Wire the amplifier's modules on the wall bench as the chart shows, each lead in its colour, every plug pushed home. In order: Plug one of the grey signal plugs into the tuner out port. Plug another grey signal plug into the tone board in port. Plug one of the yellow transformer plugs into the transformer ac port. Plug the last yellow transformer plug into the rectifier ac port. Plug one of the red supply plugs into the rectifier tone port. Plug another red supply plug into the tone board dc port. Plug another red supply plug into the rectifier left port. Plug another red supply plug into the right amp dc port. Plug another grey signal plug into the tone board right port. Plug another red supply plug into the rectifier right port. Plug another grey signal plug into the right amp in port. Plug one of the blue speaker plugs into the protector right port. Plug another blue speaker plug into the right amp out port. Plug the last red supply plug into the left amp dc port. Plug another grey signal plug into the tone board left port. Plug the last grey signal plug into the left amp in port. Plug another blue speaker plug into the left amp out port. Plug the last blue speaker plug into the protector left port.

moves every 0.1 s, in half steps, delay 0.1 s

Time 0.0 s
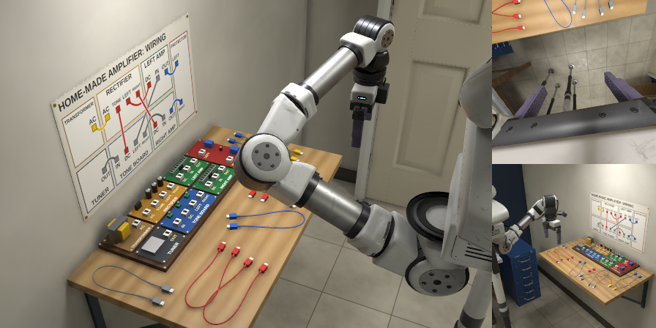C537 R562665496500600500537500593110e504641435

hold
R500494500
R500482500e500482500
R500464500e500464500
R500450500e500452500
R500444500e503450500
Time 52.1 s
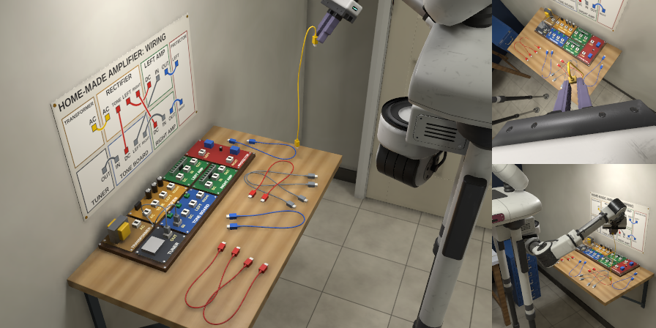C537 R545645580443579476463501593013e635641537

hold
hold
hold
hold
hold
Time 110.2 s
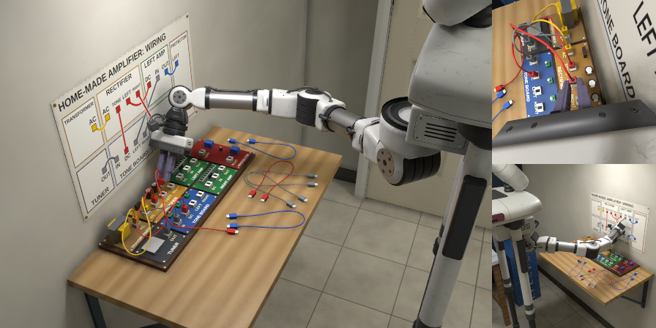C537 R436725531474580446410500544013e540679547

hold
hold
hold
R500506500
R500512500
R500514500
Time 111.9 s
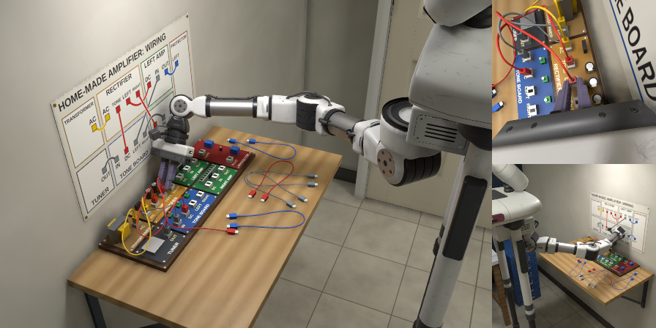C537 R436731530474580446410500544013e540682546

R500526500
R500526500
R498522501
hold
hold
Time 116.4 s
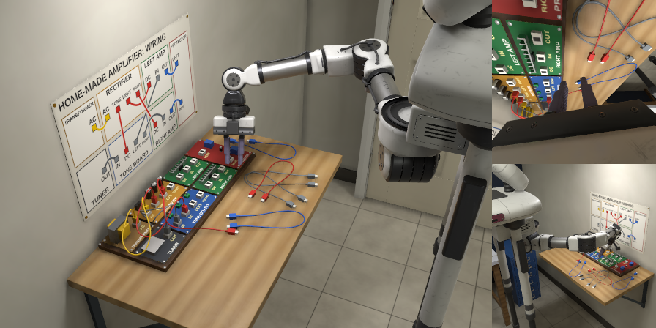C537 R487719541494590456599499485025e577650557

R553524515461546512500e610564495
R558524515459540517500e610566486
R555530509460530519500e600580478
R546534505464518517500e577586475
R528530498471508514500
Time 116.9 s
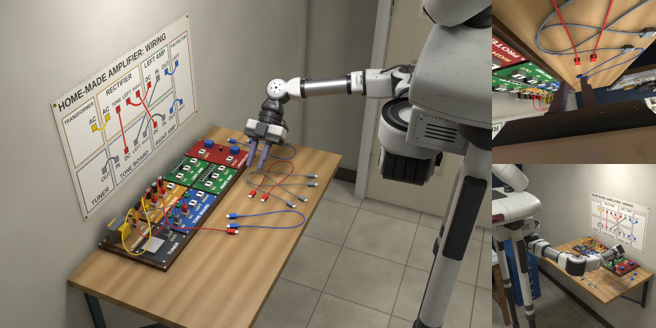C537 R501726544465567435588499452025e604667555

R513526494482502508500
R502514495
R501506497498500501500
hold
hold
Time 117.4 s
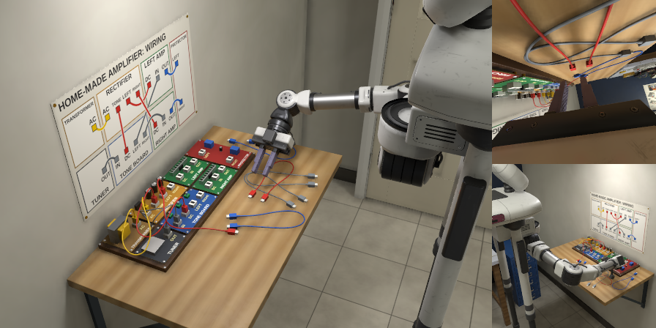C537 R504730543460557429587499450025e609678552

R495502494
R490508483
R482520466501502502500
R478528457
R481532465
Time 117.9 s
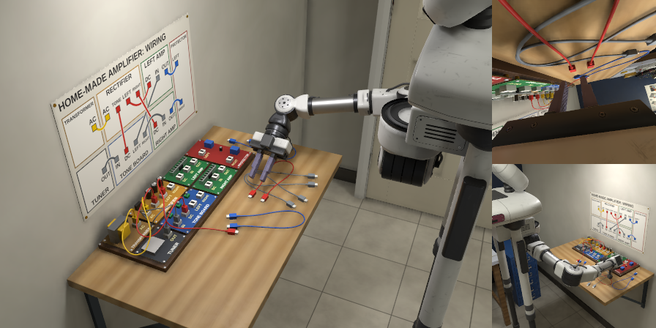C537 R501733539459557429586499449025e609679552

R487532477e493510499
R492526488
R497518495
R499510498
hold
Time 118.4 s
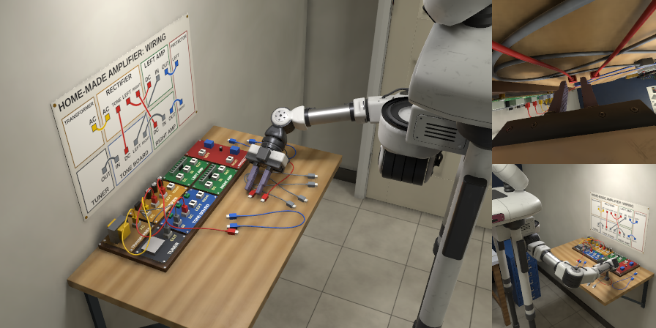C537 R499739534459557429586499449025e607683552

hold
R501500502500500500475
hold
hold
hold
hold
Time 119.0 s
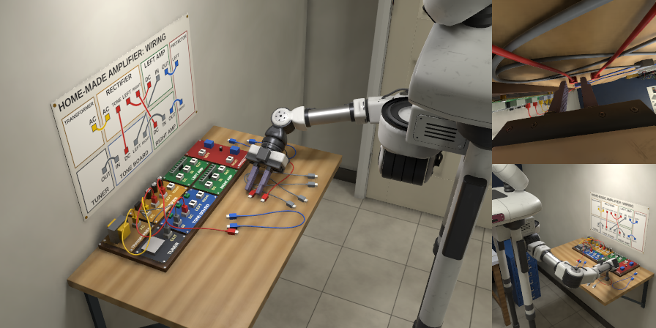C537 R499739534459557429586499449021e607683552

hold
hold
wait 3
R500490500504500498500
R499478498509500496500
R496460500519500489500
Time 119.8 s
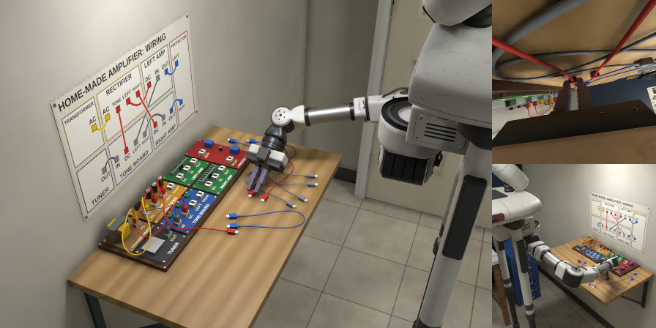C537 R499738534459559430586499449013e607683552

R489446501527500483500
R479444503538500478500e457378522
R469450504545500474500e437364516
R461460503551498472500e410358507
R457468502553498471500
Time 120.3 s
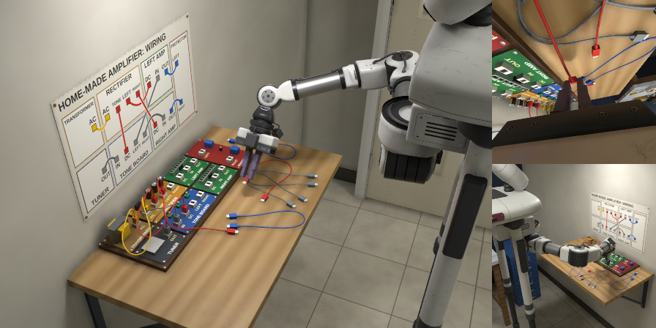C537 R494726535472584453586500449013e599658556

R453472504553498471500
R452474507553498471500e385426481
R451478508553498471500e387472484
R449480508553498471500e386496483
R448482507554496473500e378504475
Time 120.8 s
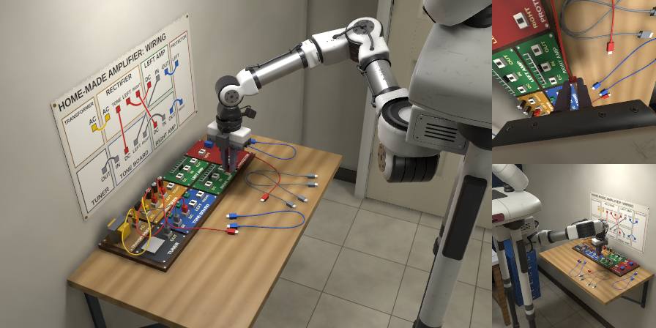C537 R482719536498600496587500451013e571634553

R447484505555494472500e375500464
R449494504555494472500e371496450
R452508505552494474500e375500441
R465532505543496480500e398514448
R479550503533496485500
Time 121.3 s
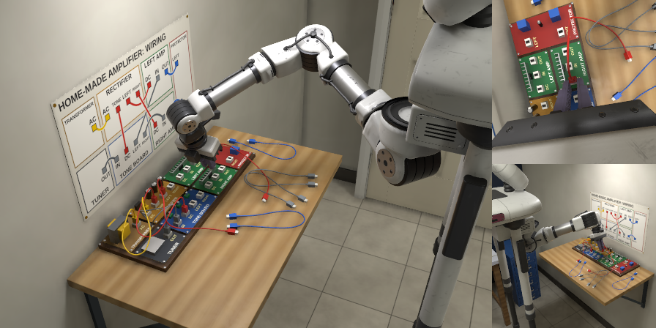C537 R468717538520589542589501455013e539634543

R492550502520498491500
R498536501509498496500
R503518501
R502506499
hold
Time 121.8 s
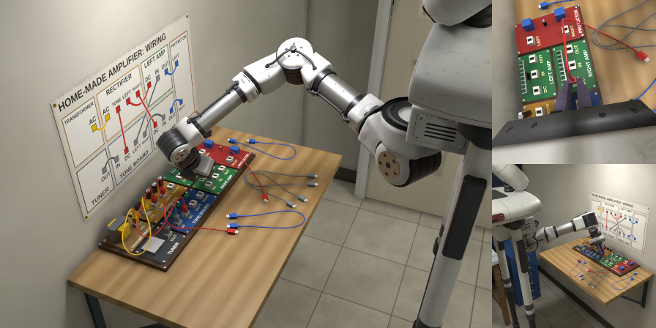C537 R467726538524581553590501456013e528640537

hold
hold
R500508500501500497500
R500514500
R500518500501500497500
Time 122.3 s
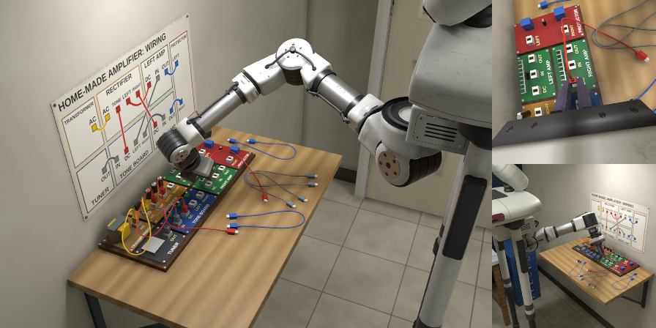C537 R467727538525581553590501456013e527640537

R500514500
R500514500
R500512500
R500514500
R500514500
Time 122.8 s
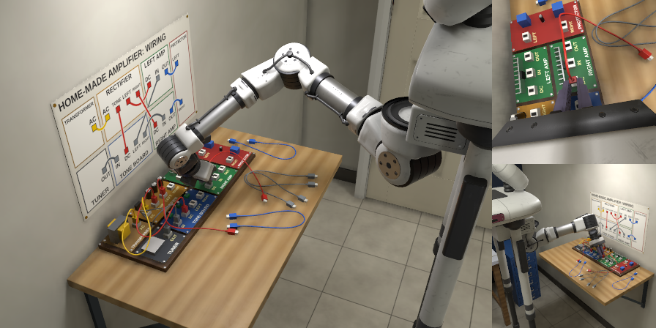C537 R467730538526580554590500456013e526643537

R500516500
hold
hold
hold
hold
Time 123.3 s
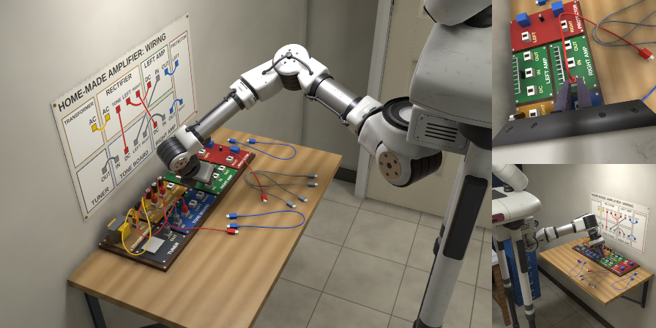C537 R467731538526580554590500456013e525644537

R500516500
R500522500e500502500
R500526500
R500524500
hold
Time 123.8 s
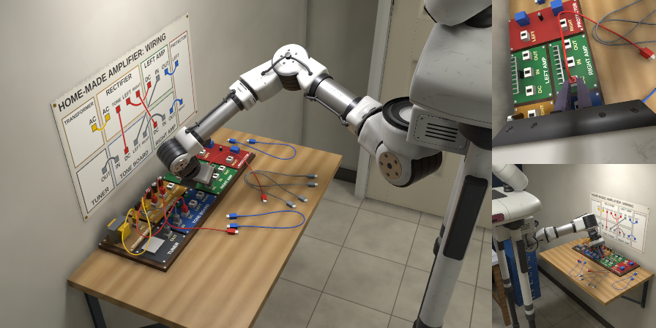C537 R467732538526579555590501456013e525644536

hold
hold
hold
hold
hold
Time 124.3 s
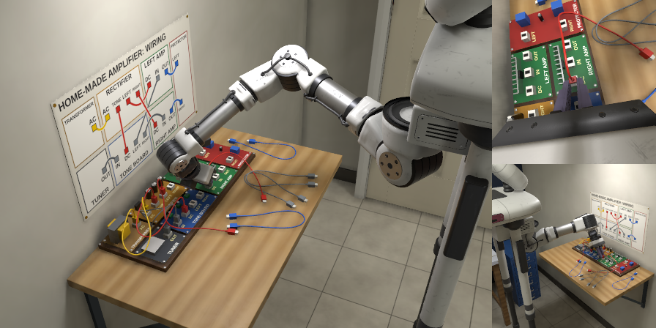C537 R467732538526579555590501456013e524644536

hold
hold
hold
hold
R500514500
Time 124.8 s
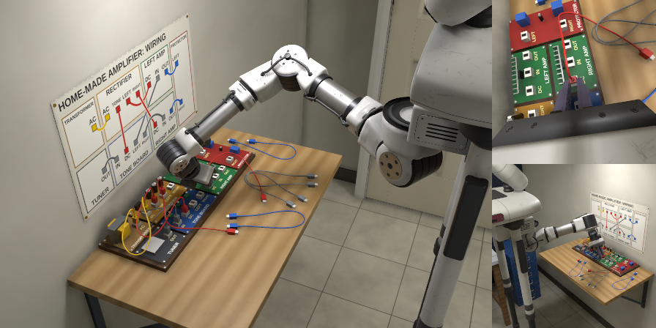C537 R467732538526579555590501456013e524644536

R500506500495500503512
R500504500
hold
hold
R500504500
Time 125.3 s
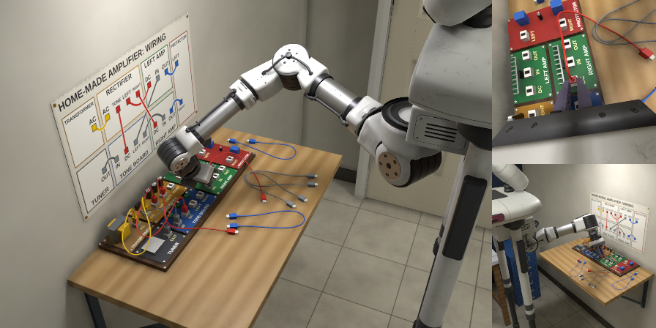C537 R467732538526580554590501456013e525644537

hold
R500496500
R498486496498498501500
R499470494496496502500
R500442487493490503500
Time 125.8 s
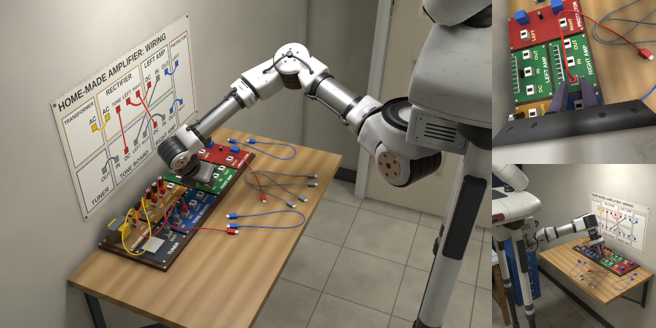C537 R466730538525581553590500457025e526643537

R501416479488482503500
R510400475480472505500e566452527
R521400475477462507500e589474544
R534420482472452506500e605498555
R543446489470448503500
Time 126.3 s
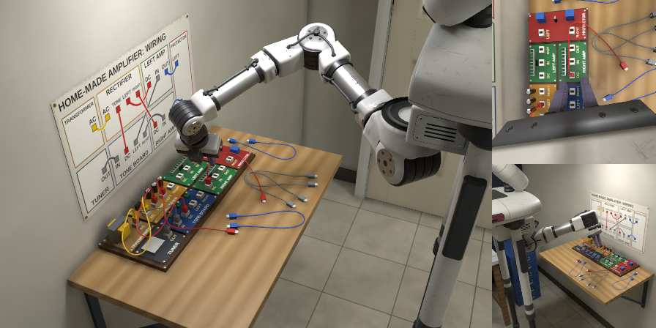C537 R469708532509589544598500480025e540633543

R548474495471446500500
R553490500471446498500
R555504505471446494500
R557514509472446491500
R556524511473446489500e575538518
